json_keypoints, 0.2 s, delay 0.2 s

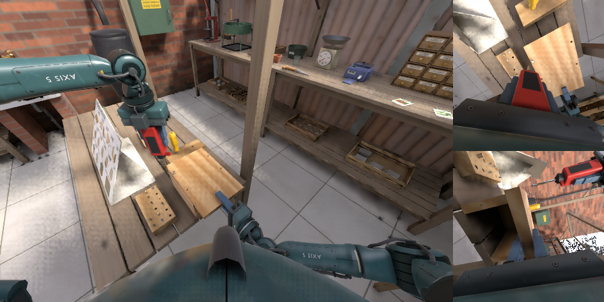R 404 24 130, 77 63 0, 0 0 100, 18. L 485 211 310, -1 -1 -100, 0 -100 1, 42. Base. Head 0 44. Camera 112 0 633, 72 0 -70, 0 -100 0
{"right": {"points": [311.4, -52.3, 130.0, 404.2, 23.6, 110.7, 404.3, 23.7, 148.4]}, "left": {"points": [486.3, 212.4, 430.2, 485.1, 180.3, 310.5, 485.3, 242.1, 309.9]}, "base": [0.0, 0.0, 0.000], "head": [0.000, 0.768]}

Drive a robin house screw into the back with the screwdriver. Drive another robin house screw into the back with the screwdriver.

{"right": {"points": [311.3, -52.0, 130.4, 404.3, 23.7, 119.2, 404.4, 23.8, 139.2]}, "left": {"points": [449.1, 245.5, 359.9, 447.4, 218.3, 240.2, 447.6, 270.2, 239.7]}}
